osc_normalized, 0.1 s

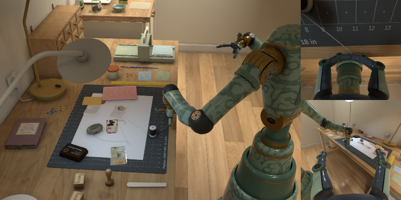R 355 -65 245, -2 100 -7, 98 3 17, 83, tips 0 -50 96, 0 49 97. L 331 299 17, -1 -4 -100, 65 -76 2, 0, tips 0 5 83, 0 -3 83. Camera -513 1136 940, 63 -54 -56, -65 -76 0

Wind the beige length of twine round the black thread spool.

[0.000, 0.000, 0.000, 0.000, 0.000, 0.000, -1.00, 0.000, 0.000, 0.000, 0.000, 0.000, 0.000, 0.046, 0.009, 0.000, -0.011, 0.001, 0.109, 1.00, 0.000, 0.000, 0.000, 0.000, 0.000, 0.000]
